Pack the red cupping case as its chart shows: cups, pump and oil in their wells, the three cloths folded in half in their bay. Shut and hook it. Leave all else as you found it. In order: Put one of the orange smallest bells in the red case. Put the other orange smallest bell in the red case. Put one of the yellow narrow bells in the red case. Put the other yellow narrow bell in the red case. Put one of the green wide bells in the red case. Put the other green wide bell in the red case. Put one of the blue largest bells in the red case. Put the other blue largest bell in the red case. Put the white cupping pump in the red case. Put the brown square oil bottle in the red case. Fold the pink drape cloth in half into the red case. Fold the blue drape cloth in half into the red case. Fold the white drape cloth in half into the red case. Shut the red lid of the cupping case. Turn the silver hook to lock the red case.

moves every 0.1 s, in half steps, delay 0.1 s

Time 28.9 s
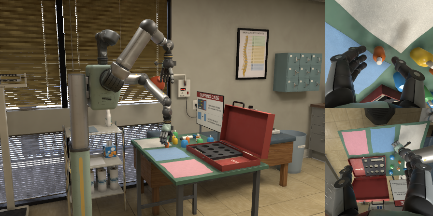C509 R511521710500600500465500593126t500425645i523574647m500574647r477574647e479444638 L510643759500600500559500581060t500540645i523462647m500462647r477462647e461523787

L498510498
hold
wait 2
Lt500498500i500502500m500502500r500502500
Lt500495500i500505500m500505500r500505500
hold
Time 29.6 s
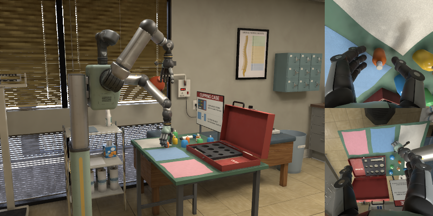C509 R511521710500600500465500593126t500425645i523574647m500574647r477574647e479444638 L510645759500600500559500581059t500540645i523463647m500463647r477463647e461524787

Lt500495500i500505500m500505500r500505500
Lt500495500i500505500m500505500r500505500
Lt500495500i500505500m500505500r500505500
Lt500495500i500506500m500506500r500506500
Lt500495500i500506500m500506500r500506500
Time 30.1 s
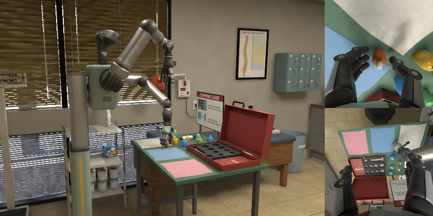C509 R511521710500600500465500593126t500425645i523574647m500574647r477574647e479444638 L510645759500600500559500581045t500533645i523470647m500470647r477470647e461524787

Lt500495500i500506500m500506500r500506500
Lt500495500i500506500m500506500r500506500
Lt500495500i500506500m500506500r500506500
Lt500495500i500506500m500506500r500506500
Lt500495500i500506500m500506500r500506500
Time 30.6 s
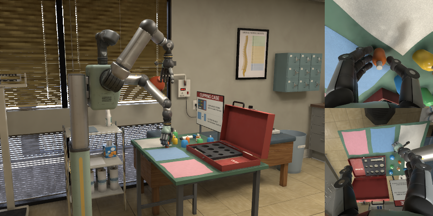C509 R511521710500600500465500593126t500425645i523574647m500574647r477574647e479444638 L510645759500600500559500581030t500526645i523479647m500479647r477479647e461524787

Lt500499500i500506500m500501500r500506500
Li500506500r500506500
Li500506500r500506500
Li500506500m500501499r500506500
Li500506499r500506499
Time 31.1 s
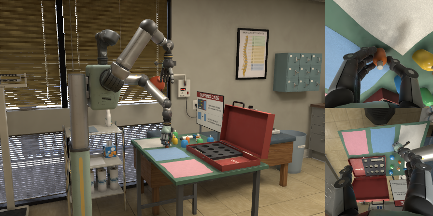C509 R511521710500600500465500593126t500425645i523574647m500574647r477574647e479444638 L510645759500600500559500581029t500526645i523488647m500479647r477488647e461524787

Li500506499r500506499
Li500501500r500503500
Lt500494498i500502499m500503499r500501499
Lt500490497i500504498m500505499r500502499
Lt500487496i500506497m500506498r500503498
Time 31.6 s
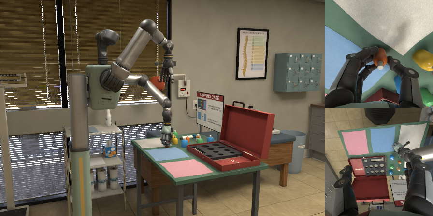C509 R511521710500600500465500593126t500425645i523574647m500574647r477574647e479444638 L510645759500600500559500581028t500526645i523490647m500480647r477493646e461524787

Lt500489497i500507497m500507498
Lt500492497
Lt500494498i500506498m500506498r500499500
hold
hold
L498488500
